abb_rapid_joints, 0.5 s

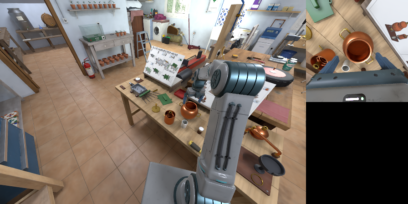R joints 1 31 0 92 -1 58 -19, 603 -7 153, 0 0 -100, 32 -95 0, 110. Torso joints 455. Base. Camera 4 167 690, 70 15 -70, 21 -98 0
MoveAbsJ [1.0,30.9,0.5,91.6,-0.6,57.7,-18.8], vmax, fine, tool0;
g_MoveTo 110.0;
Set_torso [455.0];
Set_base [0.0,0.0,0.0];

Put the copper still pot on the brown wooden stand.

MoveAbsJ [1.0,31.8,0.4,92.0,-0.8,56.2,-18.9], vmax, fine, tool0;
Set_base [-0.1,0.0,0.0];
